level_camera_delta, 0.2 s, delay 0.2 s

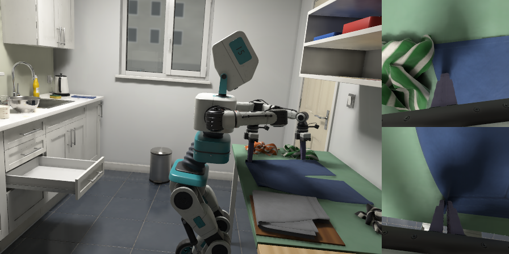R 384 530 1719, 0 100 -5, 0 -5 -100, 8. L 742 528 1830, 14 99 -4, 4 -5 -100, 0. Base. Camera 1353, 1 20 98, 100 -7 0

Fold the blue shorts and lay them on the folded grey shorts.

R499482494500500500496 L499483495 B500500500
